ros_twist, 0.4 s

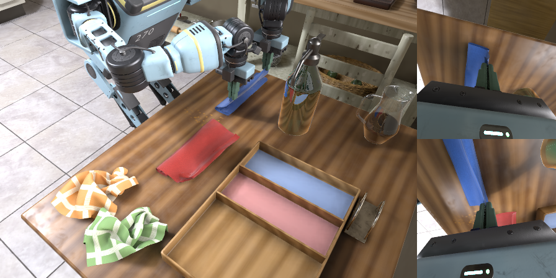R 558 -97 840, 0 -1 -100, 100 -1 0, 2. L 557 118 840, -1 1 -100, 100 0 -1, 2. Base. Camera 990 -780 1446, -43 56 -71, 79 61 0

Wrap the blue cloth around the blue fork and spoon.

right_twist: {linear: {x: 0.060, y: 0.000, z: -0.049}, angular: {x: 0.00, y: 0.00, z: 0.00}}
right_gripper: {position: 0.005}
left_twist: {linear: {x: 0.061, y: 0.002, z: -0.050}, angular: {x: 0.00, y: 0.00, z: 0.00}}
left_gripper: {position: 0.004}
cmd_vel: {linear: {x: 0.000, y: 0.000}, angular: {z: 0.000}}
